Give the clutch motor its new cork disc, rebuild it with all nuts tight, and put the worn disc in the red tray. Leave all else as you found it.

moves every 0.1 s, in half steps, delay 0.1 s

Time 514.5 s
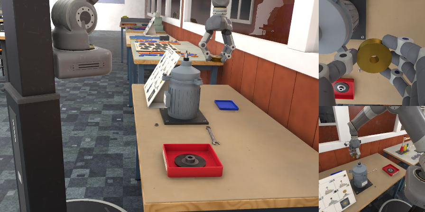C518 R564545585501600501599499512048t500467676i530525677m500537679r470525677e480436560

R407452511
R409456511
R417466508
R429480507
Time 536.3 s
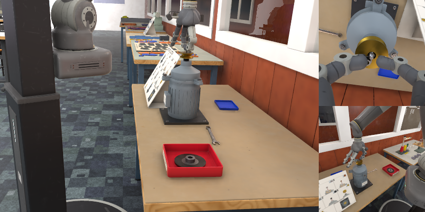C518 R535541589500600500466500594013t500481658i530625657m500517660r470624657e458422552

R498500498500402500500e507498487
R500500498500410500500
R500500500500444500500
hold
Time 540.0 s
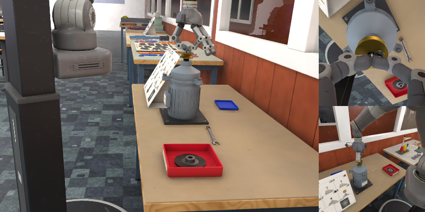C518 R535542589500600500582500443000t500488657i530610668m500508660r470610668e445433575

R498502500500598500500t500506498i500496503m500491496r500496503
R498502498500598500500i500492505r500493504
R500500500500598500500i500492505r500492505
R500500500500598500500i500492504r500492505e487562551
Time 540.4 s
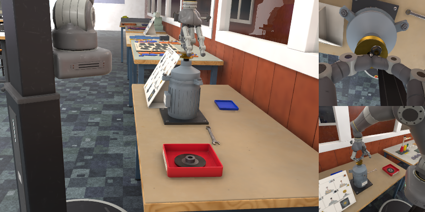C518 R535542588500600500528500404000t500489657i530609669m500507660r470608669e440443587

R500502500500598502500i500493503m500492495r500492504
R500502500500598502500i500494503
R500502500500598500500i500495502r500496502
R500502500500574500500t500504498i500500501m500493496r500501499
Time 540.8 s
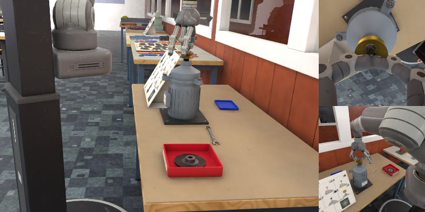C518 R535542589500600500453500412000t500489657i530599674m500507660r470599675e438457597

R500500500500532500500t500499499i500512493m500500498r500513493
R500500498500490502500t500494500i500522486m500507500r500517490
R500502498500460502500t500492500i500521486m500510500r500522486
R500500498500434500500i500515489m500508501r500518487
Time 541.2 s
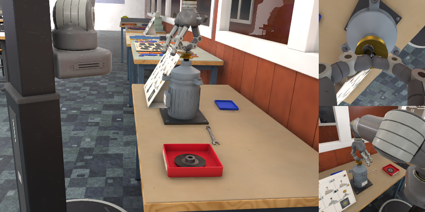C518 R534542589500600500423500436000t500487657i530606670m500509659r470606670e437462601

R500500498500414500500t500496501i500508494
R500500498500404500500i500506495r500506495e508444463
R502498500500402498500i500504497
R500498502500402498500i500503498
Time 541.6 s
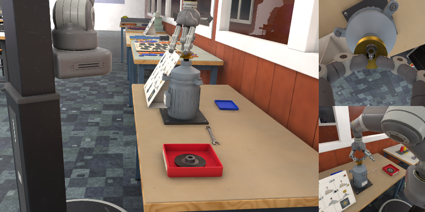C518 R534542588499600500465500406012t500481658i530621660m500516660r470623658e439451593

R500500500500402500500
R502500498500402500500
R502498500500402500500
R500498502500402500500e519460452
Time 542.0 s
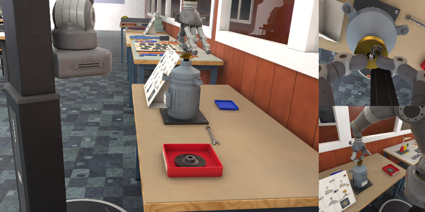C518 R535542588500600500549500413013t500481658i530625657m500517660r470625657e442439582

R500500500500402500500
R500500500500402500500
R500498500502402500500e520472458
R500498500500402500500
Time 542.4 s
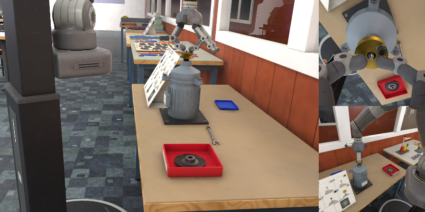C518 R535542589500600500596500471013t500481658i530625657m500517660r470625657e447430571

R500500500500402500500
R500500500500402500500
R500500500500402500500
R498500500500402500500e515490473
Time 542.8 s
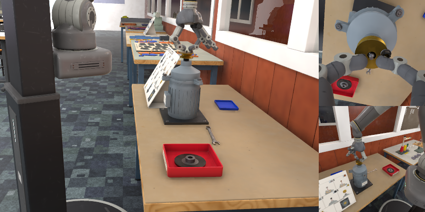C518 R535542589500600500593500537013t500481658i530625657m500517660r470625657e452426562

R500500500500402500500
R500500500500402500500
R500498500500404500500
R498500500500402500500
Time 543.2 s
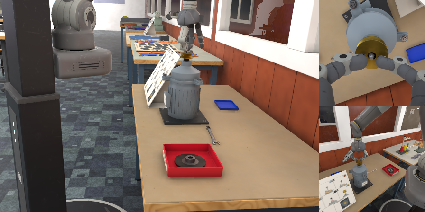C518 R535542589500600500541500591013t500481658i530625657m500517660r470625657e456423556

R500500500500402500500
R500500500500402500500e511496485
R500500500500402500500
R498500500500402500500
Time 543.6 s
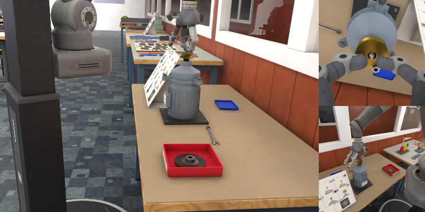C518 R535542589500600500458500591013t500481658i530625657m500517660r470625657e459422551

R500500498500402500500
R500500498500424500500
R500500500500466500500
hold
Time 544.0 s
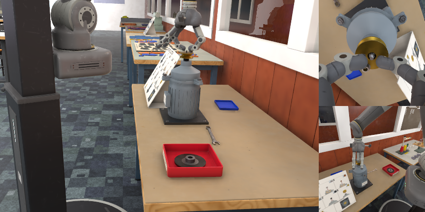C518 R535542589500600500409500542013t500481658i530625657m500517660r470625657e461421547

hold
hold
Rt500505500m500495500
hold
Rt500505500m500495500
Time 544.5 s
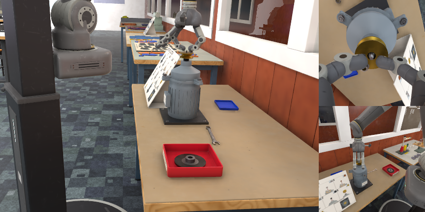C518 R535542589500600500408500539013t500481658i530625657m500517660r470625657e461421547

Rt500504500m500495500
Rt500504500m500495500
Rt500504500m500495500
R500500500500514500500t500500499m500499499
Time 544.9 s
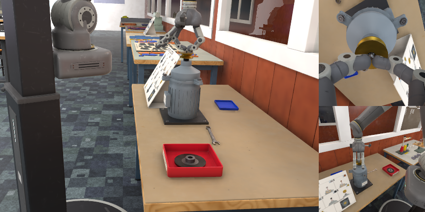C518 R534542589500600500408500540000t500487658i530625657m500510661r470625657e461421547

R500500500500538500500t500502498i500499501m500496497r500499501
R500502500500564500500t500503497i500495504m500492495r500495504e490504517
R500500500500584500500t500505496i500491508m500491494r500491508
R502500500500596500500
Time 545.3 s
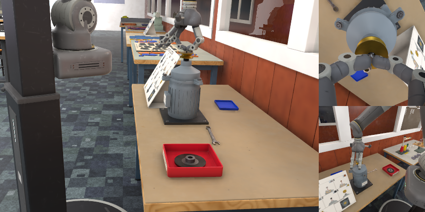C518 R534542589500600500418500557000t500487658i530624657m500510661r470625657e460421549

R502500500500600500500i500492506m500490495r500492506
R500500498500598500500i500492506r500492506
R500500498500598500500i500492506r500492506e486508525
R500500498500600500500i500492505r500492505
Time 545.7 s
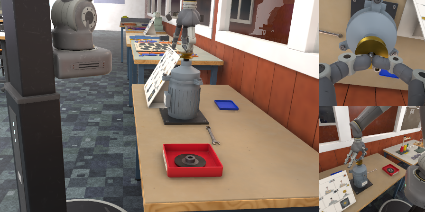C518 R535542589500600500487500599000t500487658i530613666m500510661r470613666e458422552

R502500498500598500500
R502500498500598500500t500505497i500498501m500490494r500498501
R500500498500600500500i500496502r500496502e483512533
R500500500500600500500i500495503r500495503
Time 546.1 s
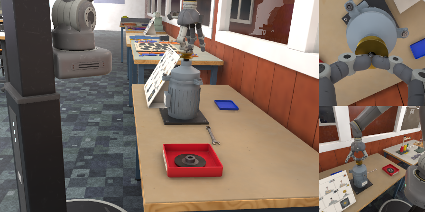C518 R535542589500600500552500586000t500487658i530605671m500510661r470605671e454424558

R498502500500598500500
R500502498500598500500
R498500500500598500500e478522540
R498500500500598500500
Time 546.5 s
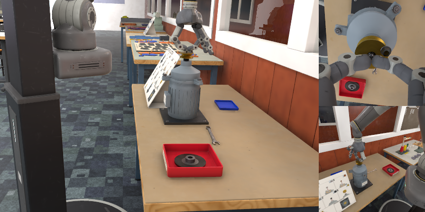C518 R535542589500600500599500515000t500487658i530601674m500510661r470601674e450427565

R498502500500598500500
R498502500500598500500e477532548
R498500500500598500500
R500502500500600500500
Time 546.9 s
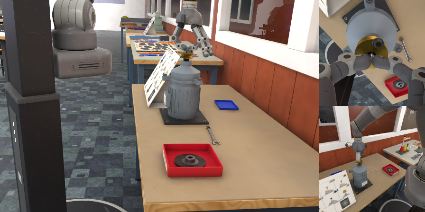C518 R535542588500600500587500451000t500487658i530601674m500510661r470601674e445433575

R498502500500600500500
R498502500500598500500e479552554
R500502500500598500500
R500502500500598500500
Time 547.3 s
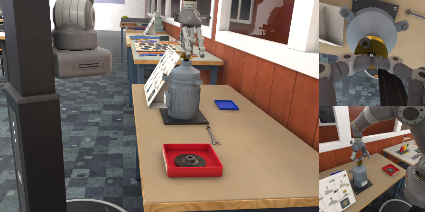C518 R535542588500600500518500402000t500487658i530601674m500510661r470601674e440443587

R498500500500598500500
R498500502500598502500
R500502500500598502500
R502502498500574500500t500503499m500495497
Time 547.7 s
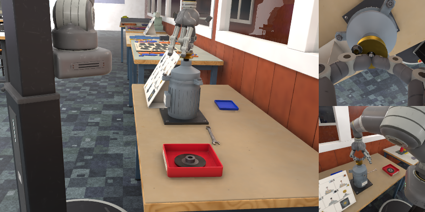C518 R534542589500600501453501412000t500486658i530601674m500510661r470601674e437456597

R502502498498532500500t500499500m500500501
R502502500498492502500t500498500m500502500
R502502498500460502500t500497500m500503500e505478486
R500500498502434500500t500495500m500504500
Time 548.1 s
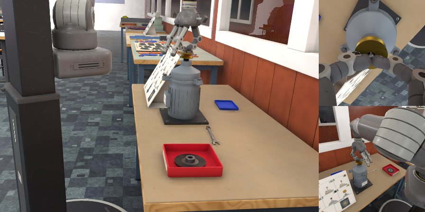C518 R534542589500600500423500436001t500486658i530601674m500510661r470601674e437462600

R500498498500414500500t500494500i500507496m500506500r500507496
R500498500500404500500t500495500i500514491r500514491
R500500500500400500500t500498500i500518488m500503499r500518488
R500500500500400500500i500516488r500516488
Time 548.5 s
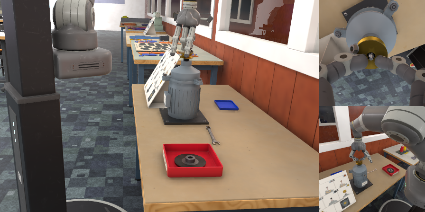C518 R535542588499600500474500404012t500481658i530606671m500516661r470606671e439451593

R500498500500402500500t500501500e514450455
R502498500500402500500i500506495r500506495
R500500500502402500500i500505496r500505496
R500500500502402500500
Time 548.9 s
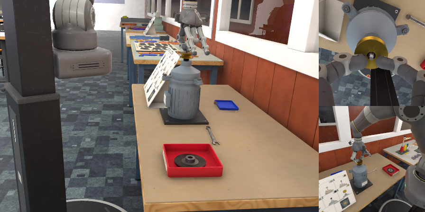C518 R535542588499600500540500408013t500480658i530619662m500517660r470619662e443439582

R500500500500402498500i500503497r500503497
R500498500500402498500e518472458
R500498500500402500500
R500500500500402500500
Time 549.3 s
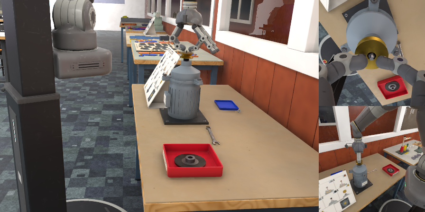C518 R535542589500600500593500462013t500481658i530624658m500517660r470624658e447430571

R500500500500404500500
R500500500500402500500
R500500500500402500500e519488472
R500500500500402502500
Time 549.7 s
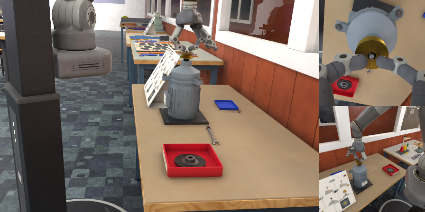C518 R535542589500600500589500546013t500481658i530625657m500517660r470625657e452426562

R500498500500402500500
R500498500500402500500
R498500500500402500500
R500500500500402500500e512494483
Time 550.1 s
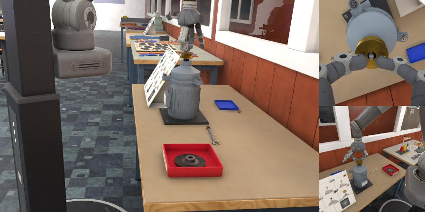C518 R535542589500600500532500595013t500481658i530625657m500517660r470625657e456423556

R500500500500402500500
R500500500500402500500
R500500498500402500500
R500500498500402502500
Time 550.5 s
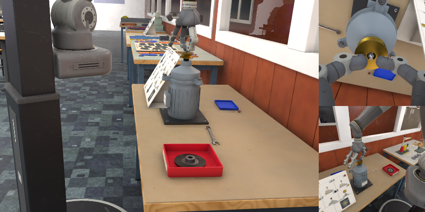C518 R535542589500600500457500590013t500481658i530625657m500517660r470625657e459422551

R498500500500402502500
R500500500500426500500e503498490
R500500500502466500500
hold
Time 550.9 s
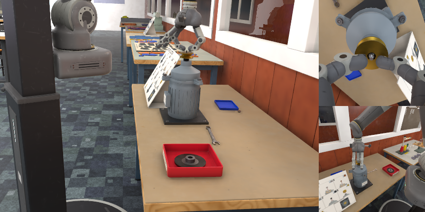C518 R535542589500600500409500542013t500481658i530625657m500517660r470625657e461421547

R500500500
hold
Rt500505500m500495500
hold
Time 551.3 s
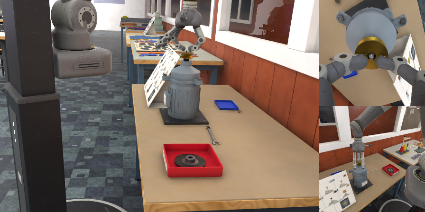C518 R534542589499600500408499539013t500481658i530625657m500517660r470625657e461421547

Rm500495500
Rt500504500m500495500
Rt500504500m500495500
Rm500495500
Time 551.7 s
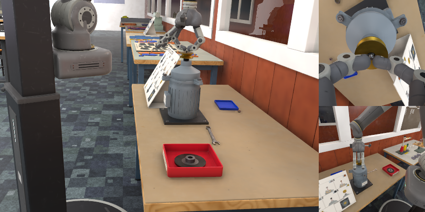C518 R534542589499600500408499540001t500486658i530625657m500510660r470625657e461421547

R500500500500514500500t500500499m500499499
R500500500498538500500t500502498i500497503m500495497r500497503
R500502500498564500500t500504497i500493506m500492495r500493506
R500500500500586500500m500491495
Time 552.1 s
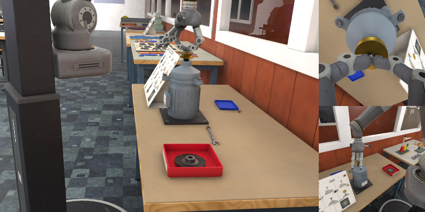C518 R534542589500600500418500557000t500487658i530624658m500510661r470624658e461421548

R500500500500596500500t500505497i500492506r500492506
R502500500500598500500i500492506r500492506e486504523
R502500500500598500500i500492506r500492506
R500500500500600500500i500492505r500492505
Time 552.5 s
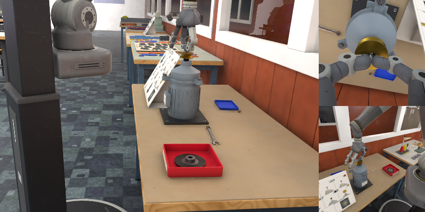C518 R535542589500600500478500598000t500487658i530614665m500510661r470614665e459422552

R500500498500600500500i500492505r500492505
R500500498498598500500i500492505r500492505e483510527
R502500498498598500500i500492505m500490494r500492505
R500500498500600500500i500492504r500492504
